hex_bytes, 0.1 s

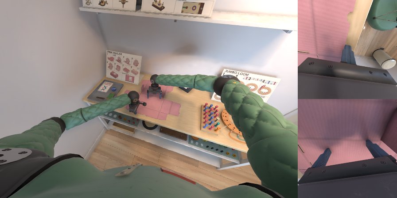R 53 784 664, -1 99 -13, 100 0 -6, 110. L -118 786 485, -2 100 -6, -32 -6 -94, 0. Head 8 50. Camera 800, 0 77 63, 100 0 0

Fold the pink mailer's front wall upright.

8008018008008008000007FC7FD7AA8547FD800FF3800800
